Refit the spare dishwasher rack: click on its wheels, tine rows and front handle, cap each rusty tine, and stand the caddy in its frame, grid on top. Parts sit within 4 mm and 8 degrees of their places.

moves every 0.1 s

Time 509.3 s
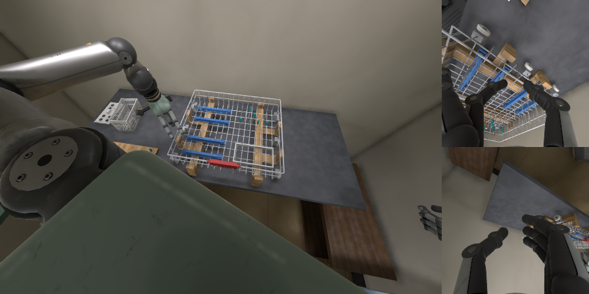C558 R653616266486577563409515461025t500478645i523520647m500521646r477520647e624553157 L438631369513599509456498590027t500523645i523398629m500479646r477397629e377550313

L446525481493494503500
L448527481492494503500e491493480
L448529480492494504500e494491486
L451532481493494504500
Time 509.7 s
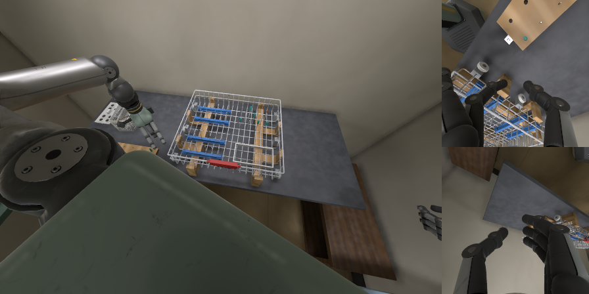C558 R653616266486577563409515461025t500478645i523520647m500521646r477520647e624553157 L414643360508600498447506585027t500523645i523398629m500479646r477397629e372548303

L456536482493495503500
L471538487496497502500
L486538493
L496530497
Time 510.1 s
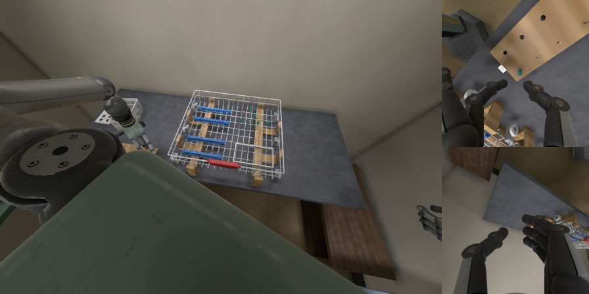C558 R653616266486577563409515461025t500478645i523520647m500521646r477520647e624553157 L401660355505600492443510581027t500523645i523398629m500479646r477397629e373548304

L500519499
L500509499
hold
hold
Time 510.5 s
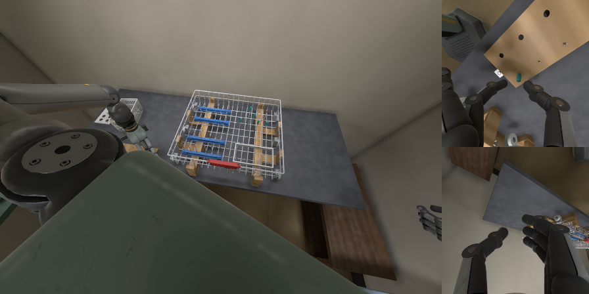C558 R653616266486577563409515461025t500478645i523520647m500521646r477520647e624553157 L400665354505600492443509582027t500523645i523398629m500479646r477397629e373548306

hold
hold
hold
hold
L501500499
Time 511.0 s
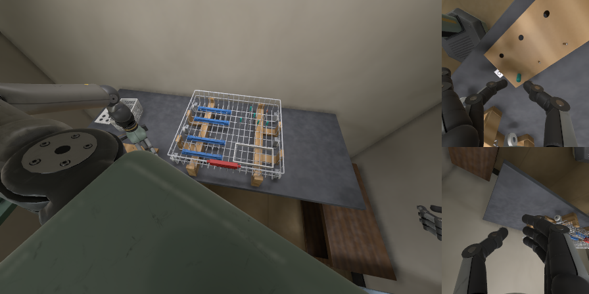C558 R653616266486577563409515461025t500478645i523520647m500521646r477520647e624553157 L401665355505600492443509582027t500523645i523398629m500479646r477397629e373548306

L502500499
hold
hold
hold
L500507499499500500500t500498500m500502500
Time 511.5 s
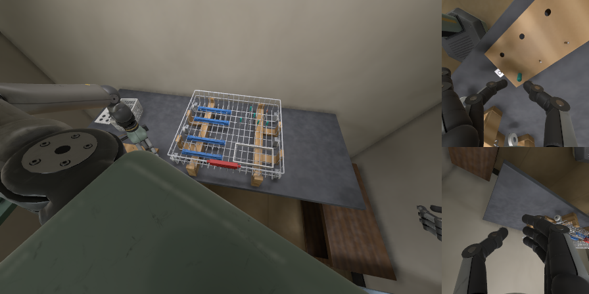C558 R653616266486577563409515461025t500478645i523520647m500521646r477520647e624553157 L401665355505600492443509582027t500523645i523398629m500479646r477397629e374548307

L500515500t500496499i500501501m500506498r500501501
L499516501t500499500i500499500m500501500r500500501
L499512501500501500500t500498500i500500501m500502500
L500506500t500493498i500504503m500510497r500504503
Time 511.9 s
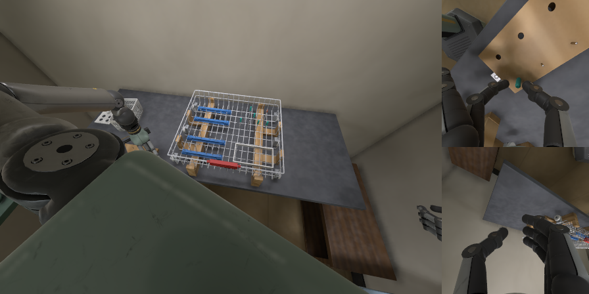C558 R653616266486577563409515461025t500478645i523520647m500521646r477520647e624553157 L401672355505599491443510582023t500521644i523397629m500481646r477397629e376550311

Lt500500501i500501501m500500501r500501500
Lt500494498i500502502m500509497r500501500
Lt500503501i500498498m500495502
Lt500502501i500499499r500498498
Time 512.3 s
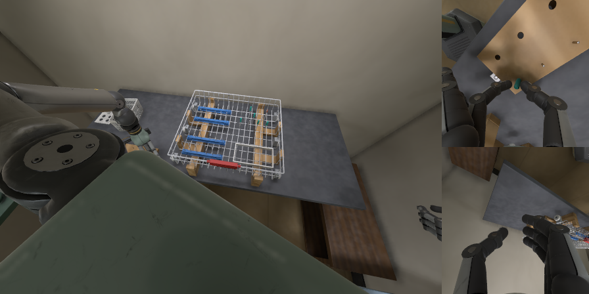C558 R653616266486577563409515461025t500478645i523520647m500521646r477520647e624553157 L401672355505599491444510582013t500518644i523399630m500487644r477403634e376550311

Lm500494502
Li500496496
Li500496497
hold
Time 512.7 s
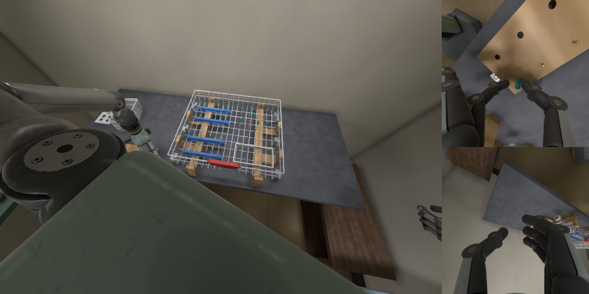C558 R653616266486577563409515461025t500478645i523520647m500521646r477520647e624553157 L401672355505599491444510582021t500520645i523399631m500482646r477405635e376550311

L499499498t500499500i500498498r500493494
Lt500496500m500503500
Lt500495500m500504500
Lt500495500m500504500
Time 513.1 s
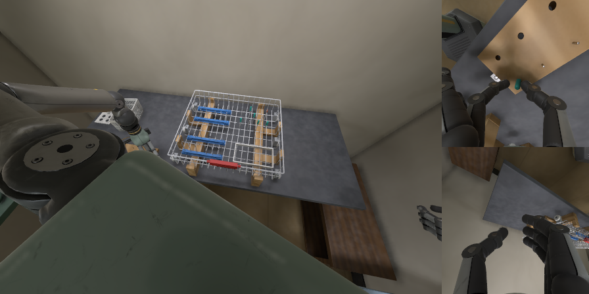C558 R653616266486577563409515461025t500478645i523520647m500521646r477520647e624553157 L401672355505599491444510582017t500518645i523397629m500483646r477401632e376550311

Lt500495500m500504500
Lt500501500m500504500
Lt500501500m500504500
Lm500504500
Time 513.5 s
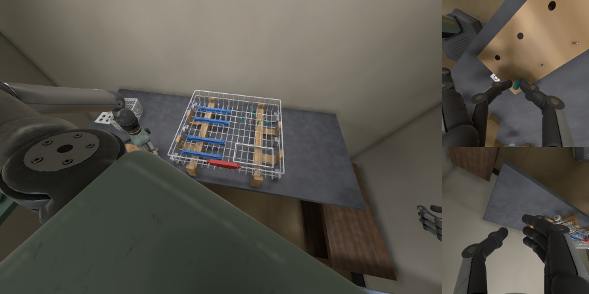C558 R653616266486577563409515461025t500478645i523520647m500521646r477520647e624553157 L401672355505599491443510582011t500517645i523397629m500488646r477400631e376550311

Lm500504500
Lm500505500
Lm500505500
Lm500505500
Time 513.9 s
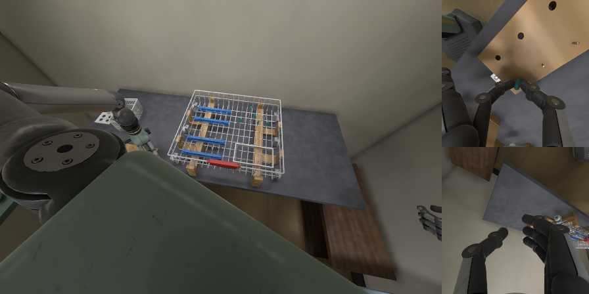C558 R653616266486577563409515461025t500478645i523520647m500521646r477520647e624553157 L401672355505599491444510582008t500517645i523397629m500492647r477400631e376550311

Lt500496499i500501501m500503499
Lt500493498i500505505m500505497r500501501
Lt500494498i500506505m500504497r500503502
Lt500494498i500506505m500505497r500504503
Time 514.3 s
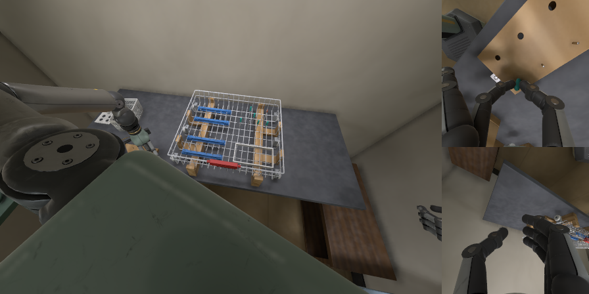C558 R653616266486577563409515461025t500478645i523520647m500521646r477520647e624553157 L401672355505599491443510582005t500516645i523402633m500493646r477402633e376550311

Li500506504r500504503
Li500506505m500506498r500506504
Li500506504r500507505
Li500506504
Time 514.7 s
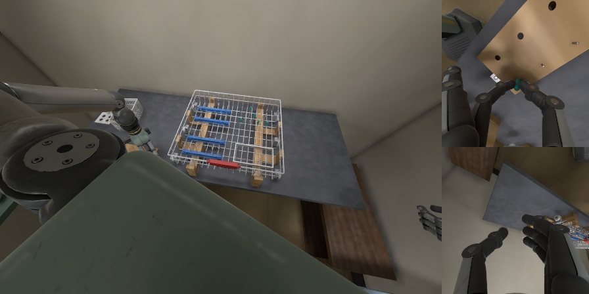C558 R653616266486577563409515461025t500478645i523520647m500521646r477520647e624553157 L401672355505599491443510582005t500516645i523408638m500493646r477408638e376550311

Lt500497499i500502501m500503499r500500501
Lt500501500i500496497m500500499r500496497
Lm500499500
Lt500501500
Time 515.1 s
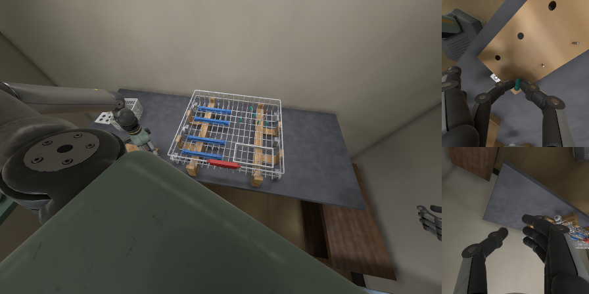C558 R653616266486577563409515461025t500478645i523520647m500521646r477520647e624553157 L401672355505599491444510582007t500517645i523407637m500492646r477406636e376550311

Lt500501500m500499500
Lt500502500m500498500
Lt500505500m500496500
Lt500504500
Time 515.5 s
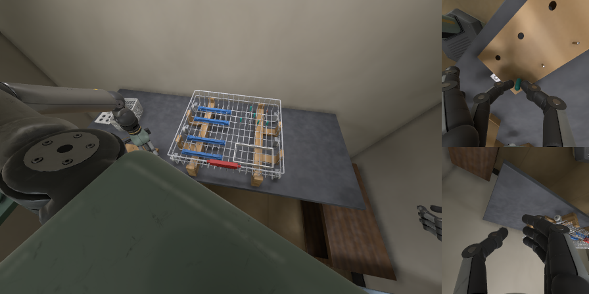C558 R653616266486577563409515461025t500478645i523520647m500521646r477520647e624553157 L401672355505599491444510582012t500520645i523406636m500490646r477405635e376550311

Lt500502500i500497498m500495500r500497498
Lt500499500i500494496m500495500r500495496
L500500500t500498500i500494495r500494495
L501500501t500497500i500495496m500497500r500495496
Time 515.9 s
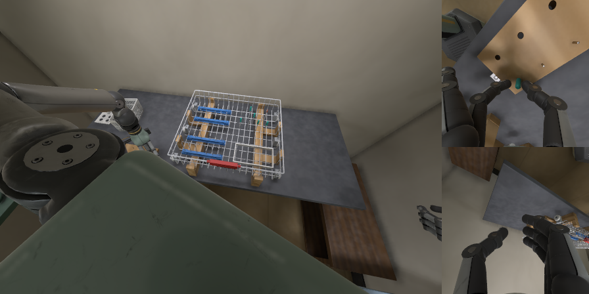C558 R653616266486577563409515461025t500478645i523520647m500521646r477520647e624553157 L401672355505599491444510582017t500520645i523401632m500485646r477400632e376550311

hold
Li500498498r500498498
Lt500498500i500499499m500502500
Lt500495500m500504500
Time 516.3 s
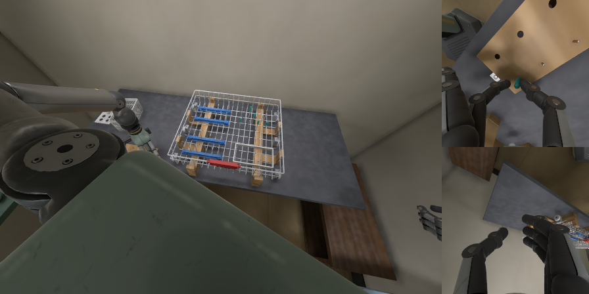C558 R653616266486577563409515461025t500478645i523520647m500521646r477520647e624553157 L401672355505599491444510582016t500518645i523400631m500485646r477398630e376550311

Lt500494500
Lt500499500m500504500
Lm500504500
Lm500504500
